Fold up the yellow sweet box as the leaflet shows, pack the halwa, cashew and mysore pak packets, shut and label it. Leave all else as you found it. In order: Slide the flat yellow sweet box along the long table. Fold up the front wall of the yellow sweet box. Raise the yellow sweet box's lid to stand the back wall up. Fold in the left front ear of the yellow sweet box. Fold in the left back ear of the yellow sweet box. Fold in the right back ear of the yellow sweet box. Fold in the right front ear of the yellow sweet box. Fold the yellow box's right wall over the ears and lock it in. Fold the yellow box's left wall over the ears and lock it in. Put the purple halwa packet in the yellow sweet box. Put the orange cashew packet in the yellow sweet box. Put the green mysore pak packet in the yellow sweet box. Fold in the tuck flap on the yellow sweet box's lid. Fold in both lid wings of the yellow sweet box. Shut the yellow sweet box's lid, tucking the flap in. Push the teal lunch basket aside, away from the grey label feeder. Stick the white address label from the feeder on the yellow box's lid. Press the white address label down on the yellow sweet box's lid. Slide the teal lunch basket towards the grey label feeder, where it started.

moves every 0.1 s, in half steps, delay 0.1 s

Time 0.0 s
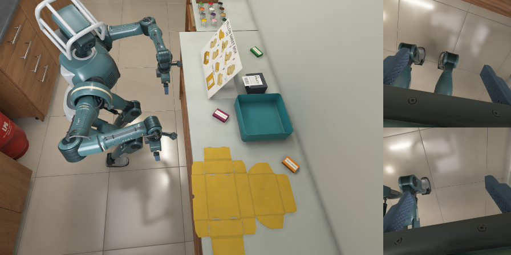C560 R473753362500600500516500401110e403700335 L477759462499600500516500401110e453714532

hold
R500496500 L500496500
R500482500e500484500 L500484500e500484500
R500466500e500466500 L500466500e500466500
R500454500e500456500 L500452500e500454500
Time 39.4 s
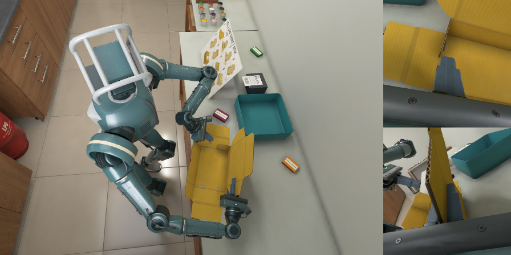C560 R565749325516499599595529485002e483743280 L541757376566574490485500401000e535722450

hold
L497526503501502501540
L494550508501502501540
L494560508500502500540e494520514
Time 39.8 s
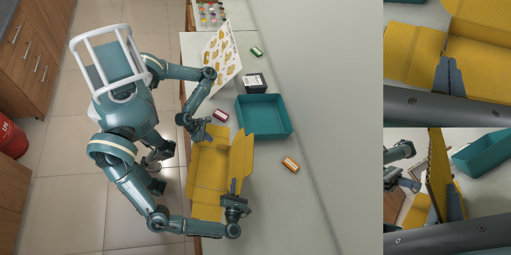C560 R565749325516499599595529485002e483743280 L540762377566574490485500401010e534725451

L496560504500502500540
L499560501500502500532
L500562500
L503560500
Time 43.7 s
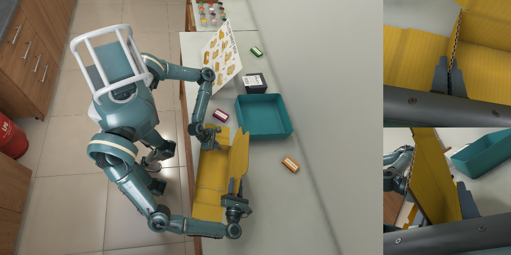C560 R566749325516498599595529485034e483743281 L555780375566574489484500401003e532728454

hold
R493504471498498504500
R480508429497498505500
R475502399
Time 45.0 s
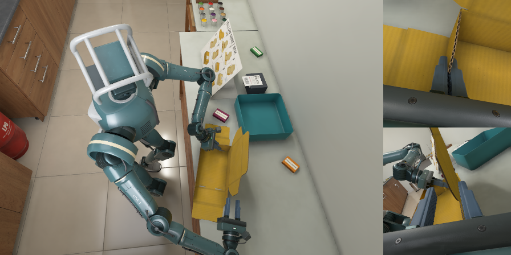C560 R561748302519502598591537482034e482738276 L555780375566574489484500401003e532728454

R501528483500532564500e432516459
R502528485500532564500
R502528485500532564500
R501530483499532565500
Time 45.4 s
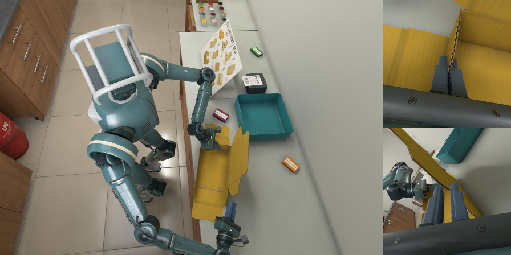C560 R561753299536513593563570466002e468739268 L555780375566574489484500401003e532728454

R501530483499532565500
R501530483499532565500
R498528483499534565500
R499530487499534562500
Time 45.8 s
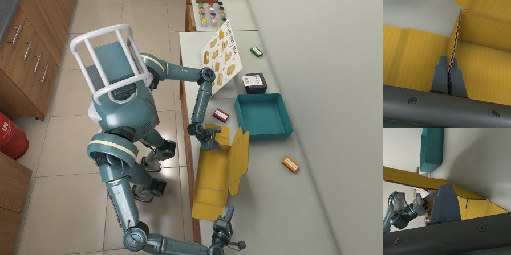C560 R561760295546536581508589456000e462734262 L555780375566574489484500401003e532728454

R505536503494534556500e498468486
R517542522489534547500
R533546546488526532500
R539544562488516516500
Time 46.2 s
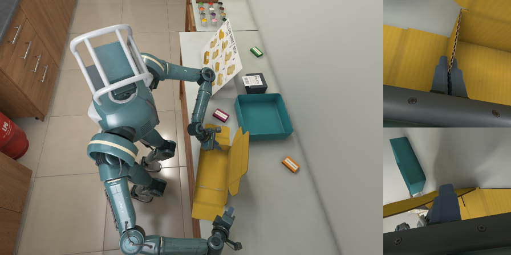C560 R563768298548555568470583454000e464730261 L555780375566574489484500401003e532728454

R504530547493508507500
R459514517
R436510503
R436512512
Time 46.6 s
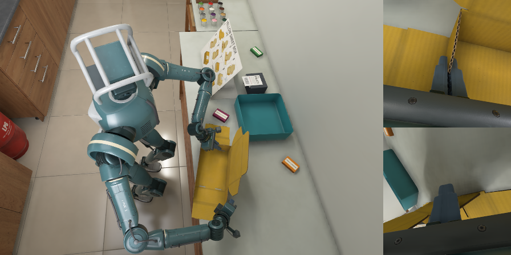C560 R561773305548560563463580452000e459730260 L555780375566574489484500401003e532728454

R444514528
R454514541
R470508553e488494495
R486504563e507494499
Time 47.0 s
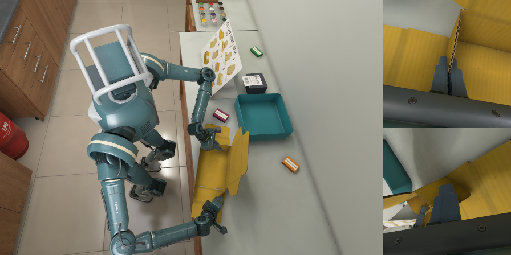C560 R550776312548560564463580452000e453728257 L555780375566574489484500401003e532728454

R500500567
R509500567
R519500561
R530500551499500499500
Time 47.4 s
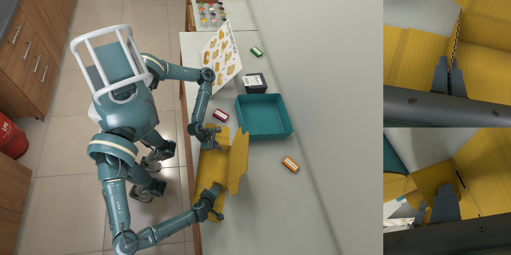C560 R550776326548560564463580452000e459730259 L555780375566574489484500401003e532728454

R546500537
R554502522500500500500
R539502508
R512502495
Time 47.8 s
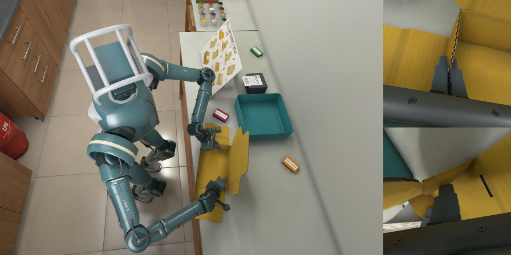C560 R559776333548560564464580452000e467732264 L555780375566574491486500401003e533728454

R472500469
R443498438
R446498415
R463500404
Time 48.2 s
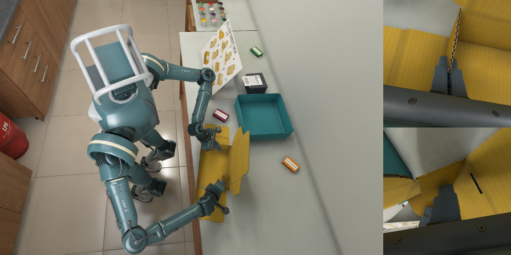C560 R552776325548560564464580452000e457730259 L555780375566574490485500401003e533728454

R466496407499494501500
R453490416496488504500
R430486436491484505500
R409488455490480506500
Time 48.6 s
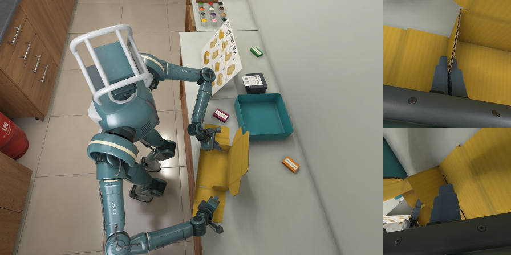C560 R541774305543563564466577447000e446724255 L555780375566574489484500401003e532728454

R396494470490478506500
R393500482488478505500
R396504509487476506500
R410506537488476508500
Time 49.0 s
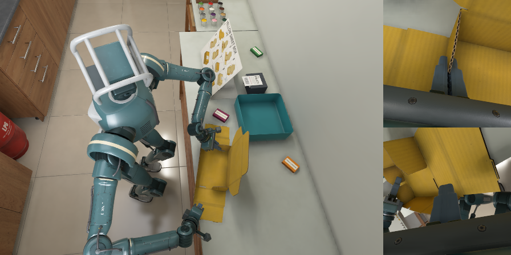C560 R521773300532570564471572436000e432713253 L555780375566574489484500401003e532728454

R451504568488476508500
R495500579490478506500e541530501
R531504544493490504500
R548510497497504503500
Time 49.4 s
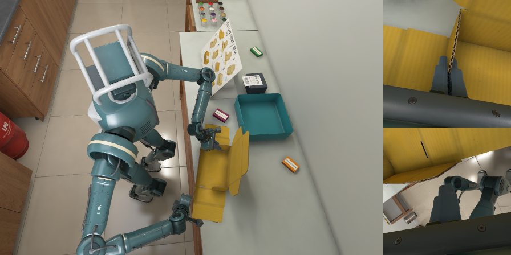C560 R514774314518576563480565427000e437716253 L555780375566574489484500401003e532728454

R555510486500520500500
R561506499500530500500
R563504517500532500500
R562504528499526499500
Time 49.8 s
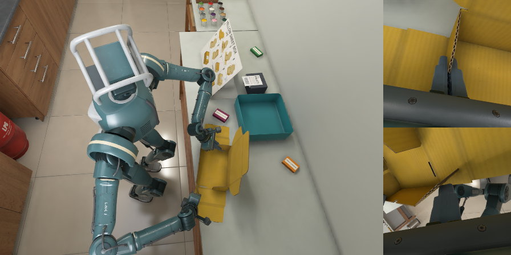C560 R525776313526576559468564431000e443721254 L555780375566574490485500401003e532728454

R557508535499514499500
R550510538500502500500
R528512550500488500500
R506512561500480500500
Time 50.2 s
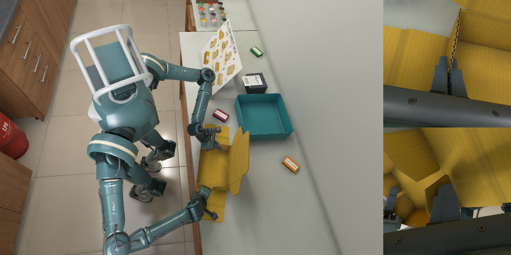C560 R537777321530577557463564433000e454727257 L555780375566574490485500401003e533728454

R485508564500480500500
R471504561500486500500
R461496556
R463488549500498500500
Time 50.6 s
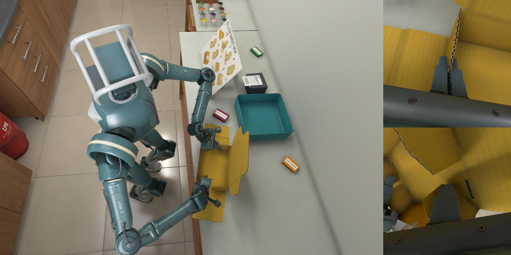C560 R533779334523577560472564429000e458730259 L555780375566574489484500401003e532728454

R476490530
R494498502e497494497
R522504462500506500500e495488494
R541504426500512500500e488486492
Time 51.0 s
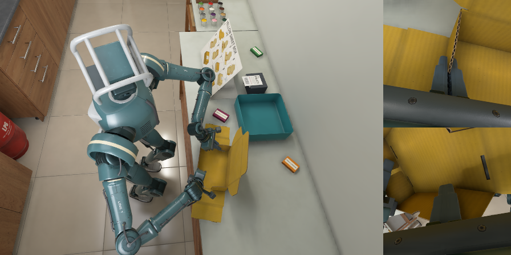C560 R529777338523577560472564429000e457729259 L555780375566574489484500401003e532728454

R527500410500516500500e470480487
R501496408500514500500e453470480
R480486408
R470476409499500501500
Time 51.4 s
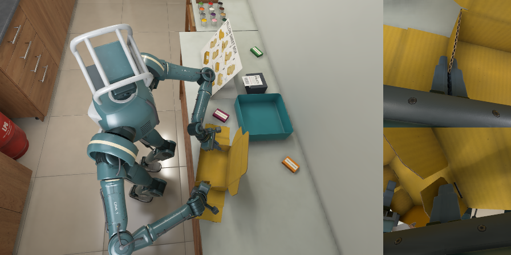C560 R533777319529577557465564432000e448723255 L555780375566574489484500401003e532728454

R479470407494488502500 L501502501494500500500
R494466403490478504500 L501500504489500502500
R504464403490472504500 L501498504484500503500
R506470404491470505500 L501498504483500502500
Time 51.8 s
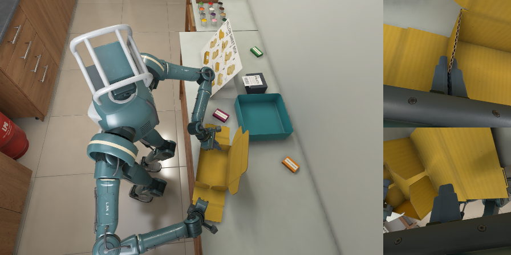C560 R530770298523580555471560425000e445718254 L555780375565574485484495401003e532729458

R514500407490470504500 L503498503483500502500
R521528418490474504500 L503496503486500502500
R516528451493484504500 L503498503490500501500
R507512483
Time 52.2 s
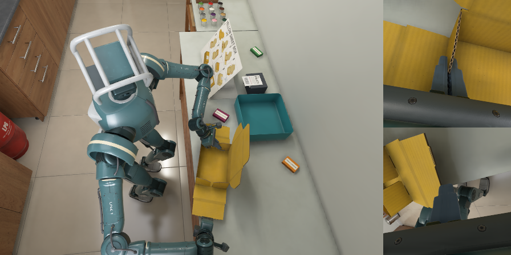C560 R533771280510584554485554417000e453721256 L555779376564574477484484403003e530730463

hold
hold
hold
hold
L500498500
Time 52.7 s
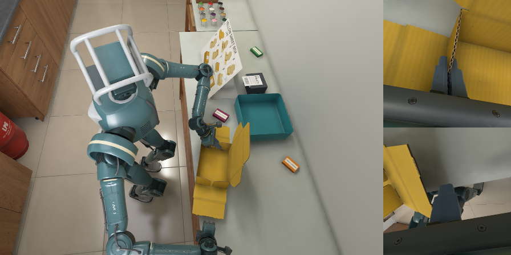C560 R533772279509585553486553417000e454721256 L555780376564573477484483403003e530730463

hold
L499498499
hold
hold
L500500500
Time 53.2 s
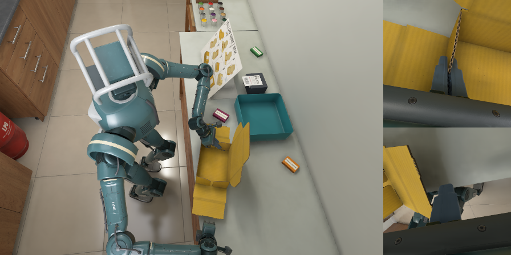C560 R533772279509585553486553417000e454721256 L555779376564573477484483403003e530730463

R498516507
R495542518497502500500
R497552532504504499500
R503540543520502496500
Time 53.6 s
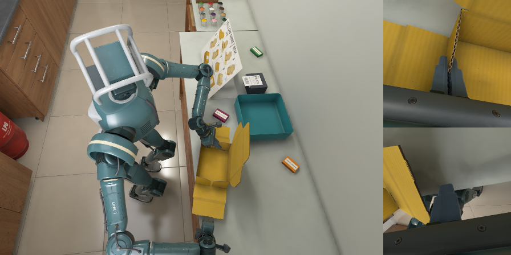C560 R533778283510584553485554417000e453724256 L555779376564573477484483403003e530730463

R510522553533500495500
R512508562537500494500e508522509
R512494559532500493500 L500500500504500499500
R510484547523500496500 L500502497513500499500
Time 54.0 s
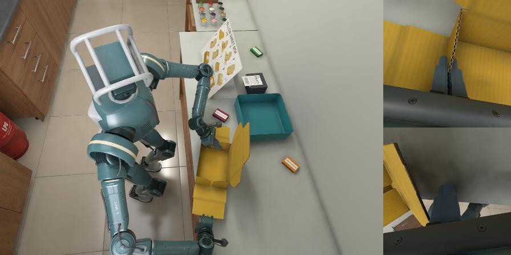C560 R535781295513569571488573432000e454728258 L555779376564574478484485402003e530730463

R508478539519500497500 L499504493519500497500
R506476537517500495500 L498504494523500496500
R506474540517500495500 L499502496519500497500e511490464
R509472543519500497500
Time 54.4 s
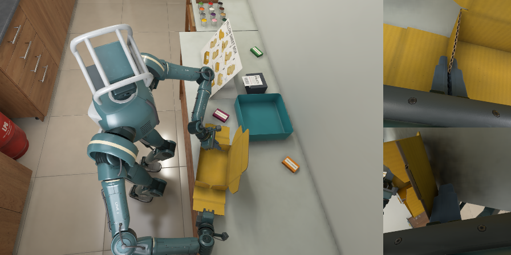C560 R536776303515558580490581443000e454730259 L555780375566574488484499401003e532729455

R510478547514500498500
R508490551 L499500499500500500500
R507496544
R505498530
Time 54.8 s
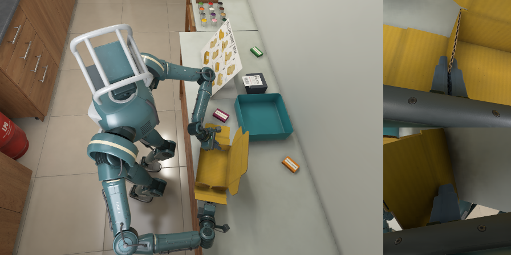C560 R538772312515553584491585448000e456732260 L555780375566574489484500401003e532728455

R505496517
hold
hold
hold
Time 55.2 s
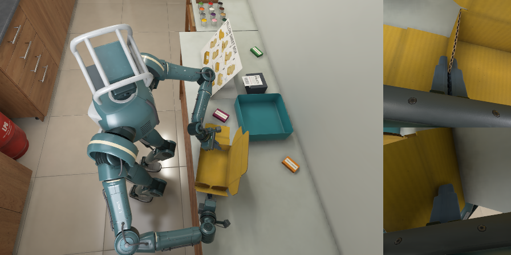C560 R538772315515553584491585448000e456732260 L555780375566574489484500401003e532728455

R500502500500500500540
R500500500500500500540
R500500503500500500540
R501498501500500500540
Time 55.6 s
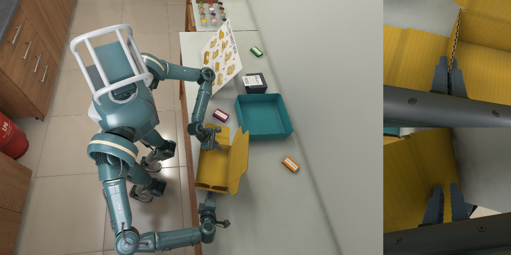C560 R538772315515553583491585448020e456732260 L555780375566574488484499401003e532728455

R500500500
hold
hold
hold
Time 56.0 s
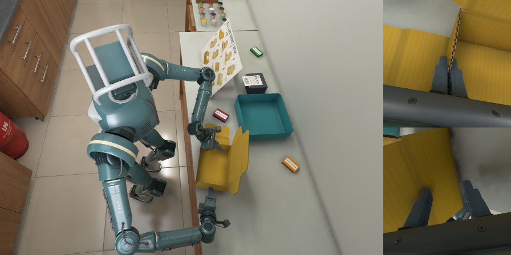C560 R538772315515553583491585448051e457733260 L555780375566574488484499401003e532728455

R500488503
R501470507496500501500
R503462516487500501500
R507472526476500500500
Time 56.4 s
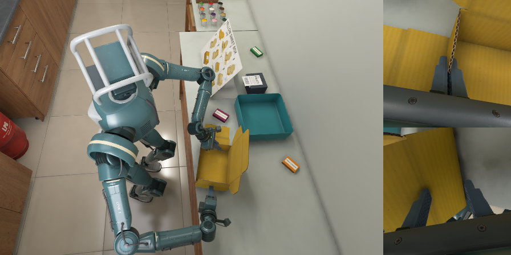C560 R539767316515557581490582444051e457730259 L555780375566574488484499401003e532728455

R509488532466502498500e519474497
R512498535462504493500e523474499
R512508535459504490500
R512516532457504488500
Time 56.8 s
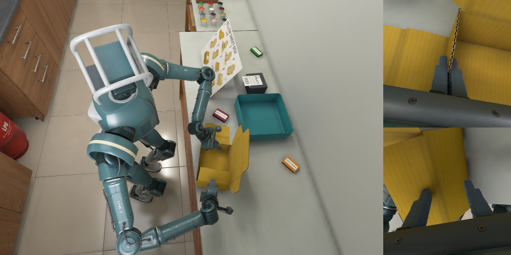C560 R541766322519576562492564424051e461725259 L555780376566574489484500401003e532728455

R511522525457506485500
R510524518458508483500
R512526511458508483500
R512524505457510482500
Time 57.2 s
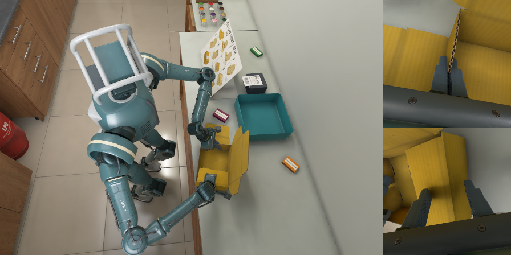C560 R543770327531588536494540408052e467724261 L555780375566574490484500401003e532728455

R514524501459512481500
R513528499459514481500
R513532497460516482500
R513534497460518482500
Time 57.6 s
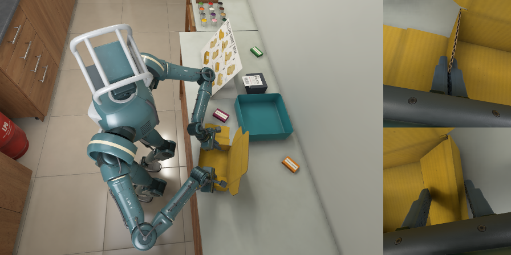C560 R545775327546588506488513402052e473727265 L555780375566574489484500401003e532728454

R510526496468514485500
hold
R502504496496502498500
R500502497
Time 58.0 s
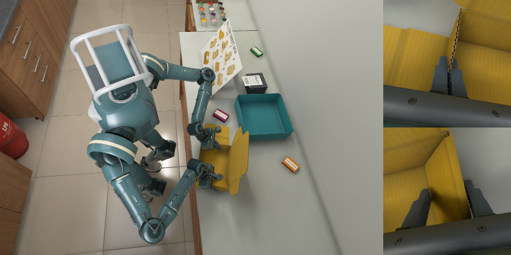C560 R547779327552585491482501402052e477730269 L555780375566574489484500401003e532728454

hold
hold
R499502493500500500460
R497502487500500500460
R498502483500500500460
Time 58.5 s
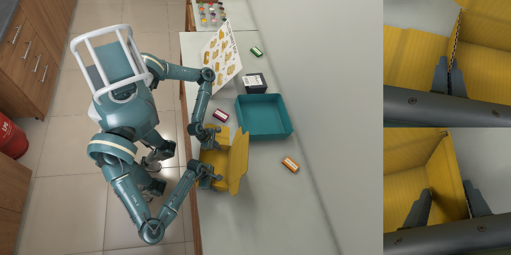C560 R546779326552585491482501402040e476730268 L554780375566574489484500401003e532728454

R498500483499500501460
R498500486
R495502483
R497506487
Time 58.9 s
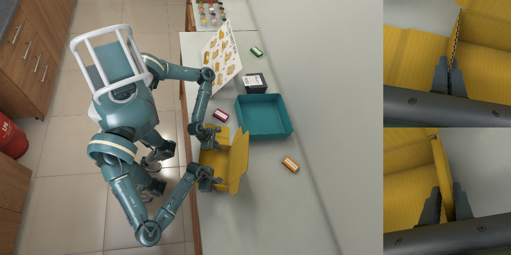C560 R546779323552585492483502401009e473729266 L555780375566574489484500401003e532728455

hold
hold
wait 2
R500510497497502500508 L499500501500500500515
R500516497
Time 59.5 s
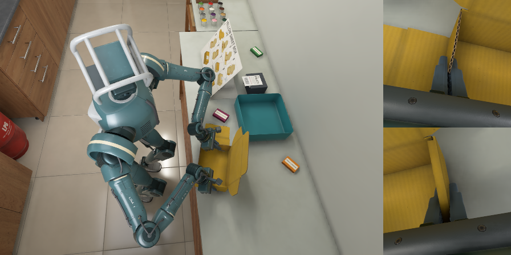C560 R546779322552585492483501401009e473729266 L555780375566574489484500401003e532728455

R500522497 L500500500
R500528497499502501508
R500532497
R500528497
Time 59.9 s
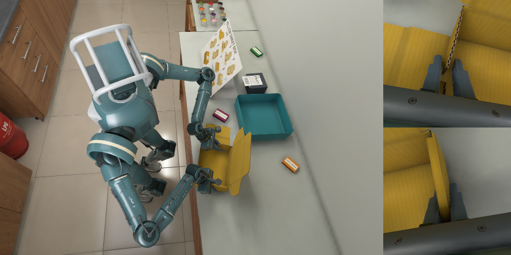C560 R546781322553585492483501401009e473730266 L554780375566574489484500401018e532728455

hold
R500524497
hold
hold
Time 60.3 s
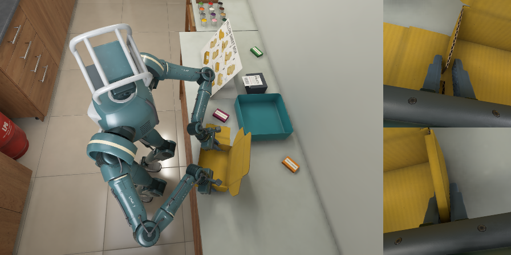C560 R546781322552585492483501401009e473730266 L554780375566574489484500401018e532728455

hold
hold
L503502497
hold
hold
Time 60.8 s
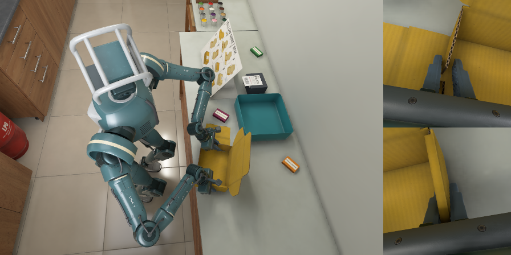C560 R546781322552585492483501401009e473731266 L554780375566574489484500401018e532728454

hold
R500526497 L490476501
R500530497 L476452503
R500532497 L471442507
R500534497 L474444510500500503500
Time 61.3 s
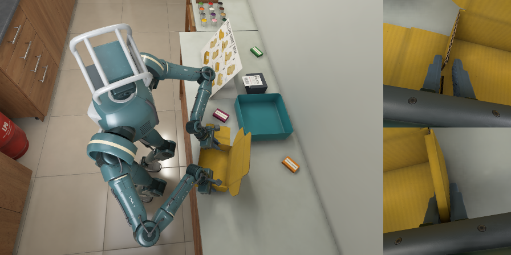C560 R546782322552585492483501401009e473731266 L551773376566574489483500401018e533726455

L477446510498500504500e507472507
L481452514498500507500
R502528496 L497470530492504518500
R503522497e501502501 L514490546486508529500
